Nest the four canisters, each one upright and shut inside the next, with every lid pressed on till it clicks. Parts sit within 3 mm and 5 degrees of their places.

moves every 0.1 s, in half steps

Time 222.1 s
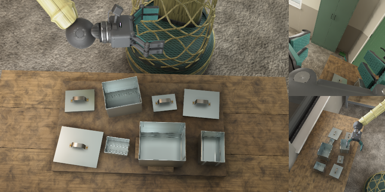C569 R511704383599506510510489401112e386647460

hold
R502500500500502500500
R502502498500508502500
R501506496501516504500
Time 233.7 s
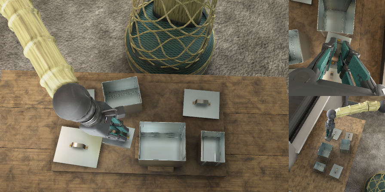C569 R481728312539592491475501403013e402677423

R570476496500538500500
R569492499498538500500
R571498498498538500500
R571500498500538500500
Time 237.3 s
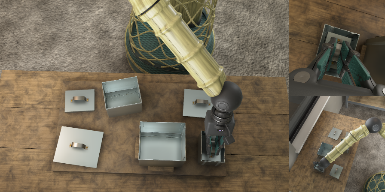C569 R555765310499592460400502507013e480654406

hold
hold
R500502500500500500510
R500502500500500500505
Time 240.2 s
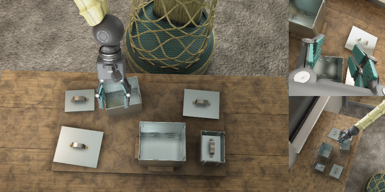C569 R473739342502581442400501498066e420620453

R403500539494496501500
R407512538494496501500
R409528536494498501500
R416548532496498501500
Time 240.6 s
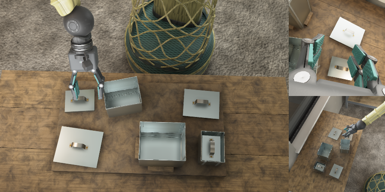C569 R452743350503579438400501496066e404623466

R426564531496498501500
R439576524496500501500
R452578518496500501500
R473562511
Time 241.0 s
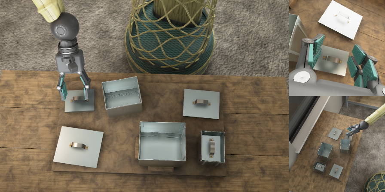C569 R439759355503577436400500495066e386639469

R491540506
R500518502
hold
hold
hold
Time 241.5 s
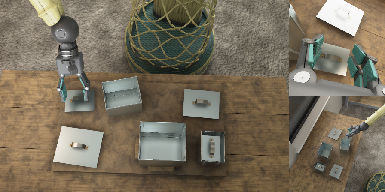C569 R439763355503577436400500495066e383644469

R502506498
R502516498
R500530498
R500540498
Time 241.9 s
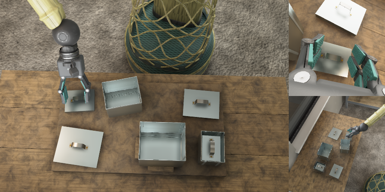C569 R439768355503577436400500495066e381647467

R502534500
R502522500
hold
R500502502
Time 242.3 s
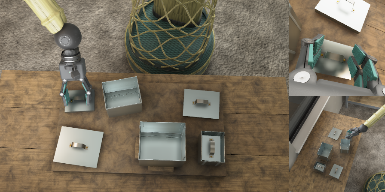C569 R439772354503577436400500495066e379652465

hold
R500502500500500500468
hold
hold
hold
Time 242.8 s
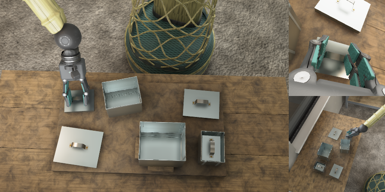C569 R439772354503577436400500495048e379653465

hold
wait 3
R500484500
R500464500
R502434502
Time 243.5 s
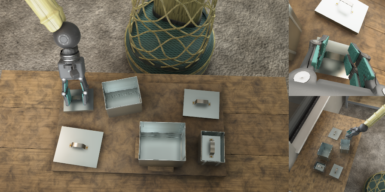C569 R439769354503577436400500495047e380650466

R506408499500498500500
R521396492500492500500
R538400485500488502500
R553410477502482502500
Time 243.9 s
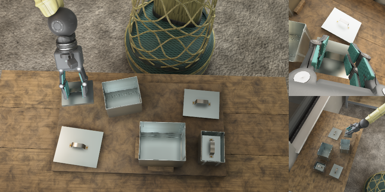C569 R443748353507576436401500490047e393630472

R566420473502478500500e602412493
R580436468500474500500e529480491
R585452465500470500500e459544485
R589476463500466498500e445568465
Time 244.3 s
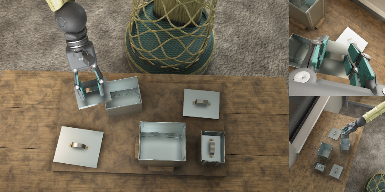C569 R460733346518577439404499471047e402623470

R599490461500462498500e459572446
R609498459500462498500
R609502459500462498500
R603504460500462498500
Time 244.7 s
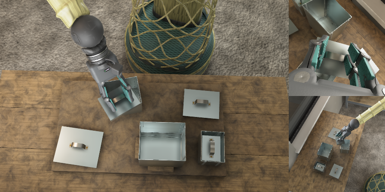C569 R483731338534577447416499445047e396638455

R603504460500462498500
R605502460500462498500
R605502460500462498500
R605502460500462498500
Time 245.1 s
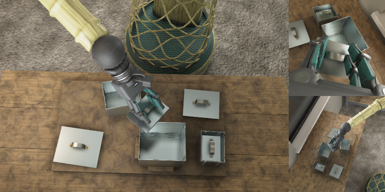C569 R505731329548577459435500424047e398656437

R605502460500464498500e545572417
R605502460498464498500e557566419
R605502460498464498500e564568422
R603502460500464500500e575568425
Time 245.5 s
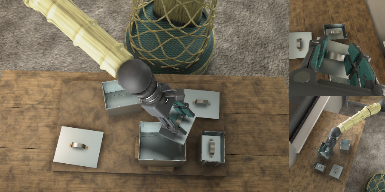C569 R528732320558577474459500409047e411671419

R603504460500464500500e585566427
R599520463500464498500e592564432
R592540466498468498500e593566438
R569564474498476500500
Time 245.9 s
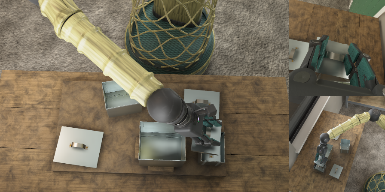C569 R550736312563577491486500401047e431686404

R546582484498486500500
R521574494500494498500
R506550499500498500500
R498524500
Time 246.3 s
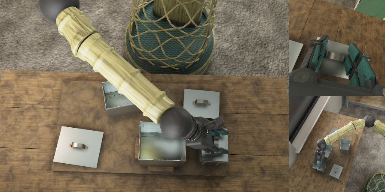C569 R556751309564577496493500400047e437697399

hold
hold
hold
hold
R500502500
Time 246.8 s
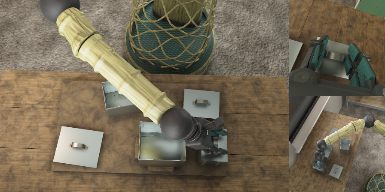C569 R556752309564577495493500400047e437698399

R500508498500500498500
R500512498
R500512500
R500510500
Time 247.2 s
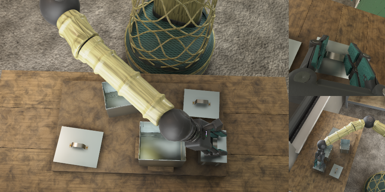C569 R556755309565576495493500400047e437699399

R500510500
R500510500
R500508502
hold
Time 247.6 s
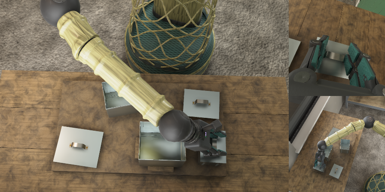C569 R556757309565576495493500400047e437701399

hold
hold
R502504500
R502508500
R502512500
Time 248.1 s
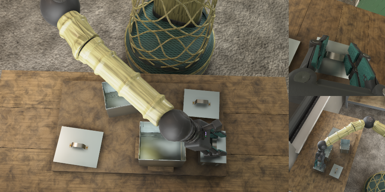C569 R556757309565576495493499400047e437701399

R502516500
R502520500
R502524500
R504524499
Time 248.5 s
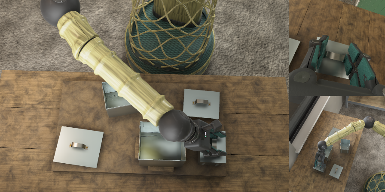C569 R556757309565576495493500400048e437701399

hold
hold
hold
R504504499
R504486499
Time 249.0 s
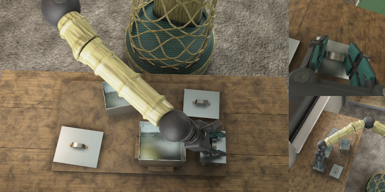C569 R556758309564576495493500400048e437701399

R502452500e501468504
R500414500
R498396502500502500500
R496396503
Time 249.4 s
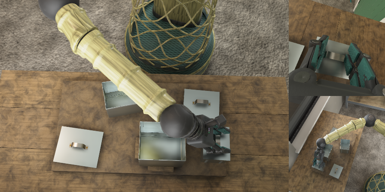C569 R556742309564576495492500400048e438693400

R487398506500506500500
R474402515500514500500e470432527
R456412526500522498500e448422541
R439426535500528500500e430422554
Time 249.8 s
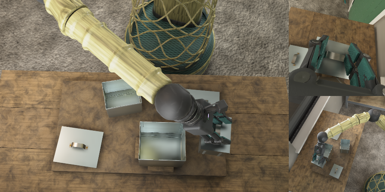C569 R550722312564576488482500402048e431678406

R429450538500532500500e425428561
R428474541500534500500e428430567
R428490543500536500500
R426496543500536500500
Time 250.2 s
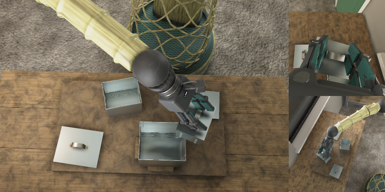C569 R535715321559576472457500410048e415662421

R426496543500534500500
R426498543502534502500
R426498543502536502500e481414578
R426498543500536502500e491410581
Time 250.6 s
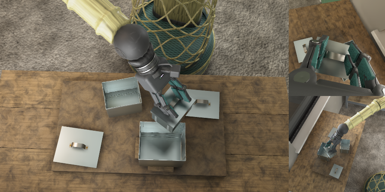C569 R519715330549576457434501425048e407646437

R426500543500536502500e503410581
R426506541500536500500
R426514541500536500500
R426524543502536502500
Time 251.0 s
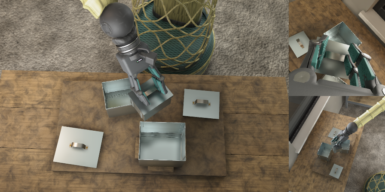C569 R502717340537575445416501445048e409627455

R428536543502536502500e587400560
R432542540500536502500e628392549
R439536537501532504500e620416537
R447530533503528504500e564458522
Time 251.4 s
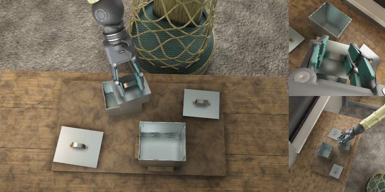C569 R487725348522575438405501468048e431606466

R452528526500524502500e502494512
R463520518500518500500
R478510512500512500500
R495504507
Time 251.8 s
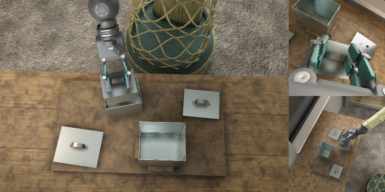C569 R479730353512576436402500482048e428607468

hold
hold
hold
hold
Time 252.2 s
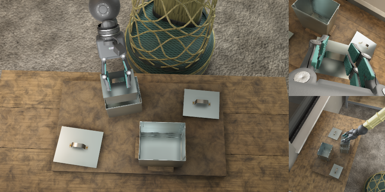C569 R479730353512576436402500482048e427607468

R505506503500500498500
R509516505
R507530503
R502542502
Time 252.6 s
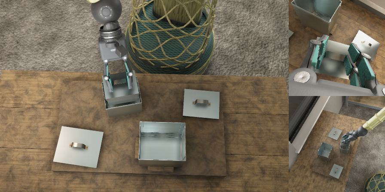C569 R480735354512576436402501482048e423611465

R500552500
R500560502
R500562502
R502560502
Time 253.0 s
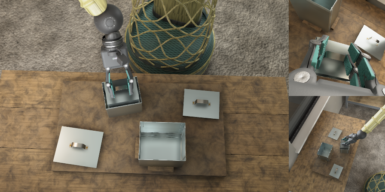C569 R480748354512576436402501483048e412623456

R502554502
R500546502
R500532500
R500518500
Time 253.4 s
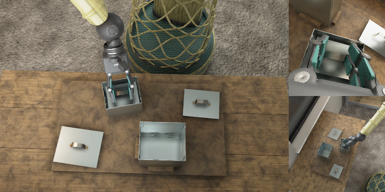C569 R480758354512576436402501482048e406633450

hold
R500502502
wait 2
R500498500
R498496500
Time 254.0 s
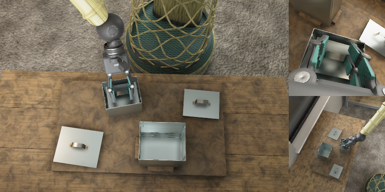C569 R480758354512576436402501482048e405634450

hold
R500498500500500500510
R502498500500500500505
hold
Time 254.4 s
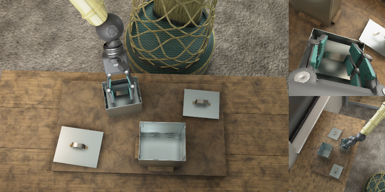C569 R480758354512576436402501482053e405634450

hold
hold
hold
R500490502
R500478502
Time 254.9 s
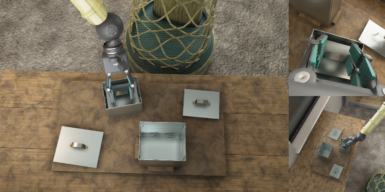C569 R480756354512576436402501482053e406633450

R502462500e524462522
R506454499e533454525
R522458498498502500500e531464513
R542470497496504501513e527484493
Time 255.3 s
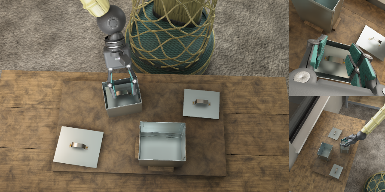C569 R483747354512575435401501483053e411625455

R568486495494508499500e531502468
R588496495492510499500
R601500495490512500500
R602502493490512500500
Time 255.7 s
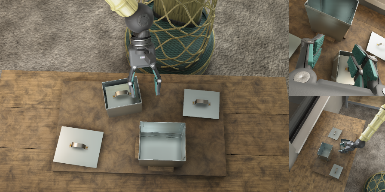C569 R502746353506571430400501492066e421627445

R600510493490510500500
R599518496490510500500e584520433
R597528496490510500500e592524432
R595534496490510500500e594532431
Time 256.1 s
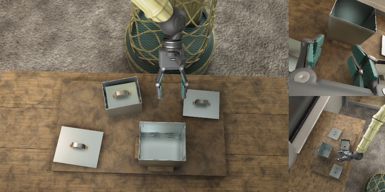C569 R523751351500566425400500500066e439631430

R593540497490510500500e596538433
R591544497492510499500e599542439
R588540495492510501500e601540449
R583534496492508501500e594536458
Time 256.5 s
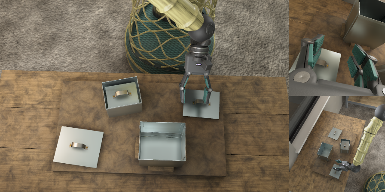C569 R543760350494561421400500508066e461639417

R561524500494506501500e570528472
R536512500496504501500e544518484
R516506499498502498500e521508494
R506500499e506502499
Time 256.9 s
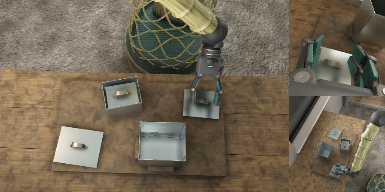C569 R550763350491559420401500511066e472644412

hold
hold
R496508503
R494516503
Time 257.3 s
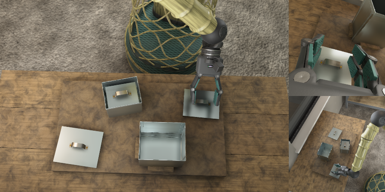C569 R550764351492559420401500511066e472644412

R496530501
R500538500
R500534500
R500522502
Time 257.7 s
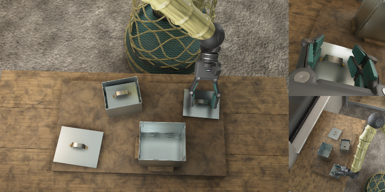C569 R550771350492559420401500511066e473649409

R500510502
hold
hold
R500500500500500500468
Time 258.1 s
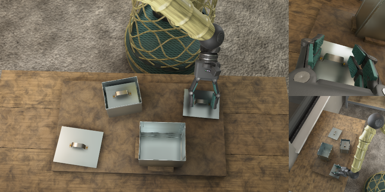C569 R550772351492559420401500511066e473650408

hold
hold
hold
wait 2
R496488501
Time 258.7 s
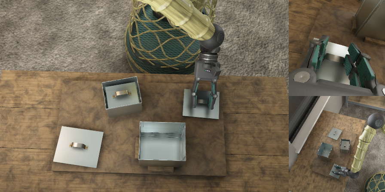C569 R550772350492559420401500511047e473650408

R488470500500498500500
R468448501500496500500e463454531
R448432503500494500500
R432428505500492500500
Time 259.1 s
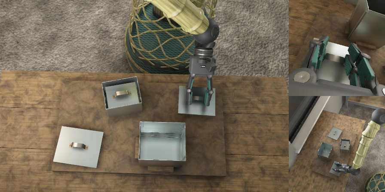C569 R543762351494559419400500508047e465642415

R423432503500492500500
R419436501500490500500
R417438502500490502500e408454566
R416444504500492502500e410458570
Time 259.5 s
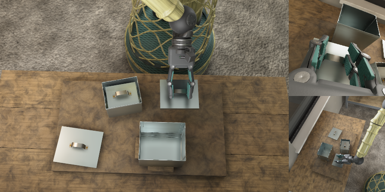C569 R526747351500559419400500500047e444631428

R414450504500490500500e409468572
R407464503500490500500
R401480504500490500500
R399502505500490500500
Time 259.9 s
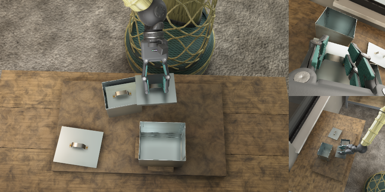C569 R505739352506558419400500492047e422627443

R401518504502488500500
R405522504500488500500e407532550
R414520504500490500500e421528550
R438514504500494502500e443522538
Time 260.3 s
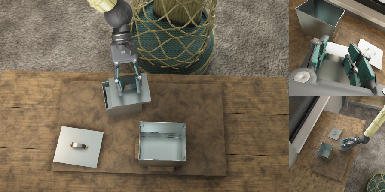C569 R484743353514558420401500484047e401634454

R462508502500496502500e467512524
R484502501
R496500499
hold
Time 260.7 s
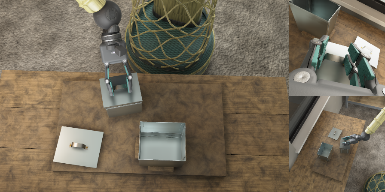C569 R479744354515559420402500482047e397636457

hold
hold
R502502500
R504508499500500498500
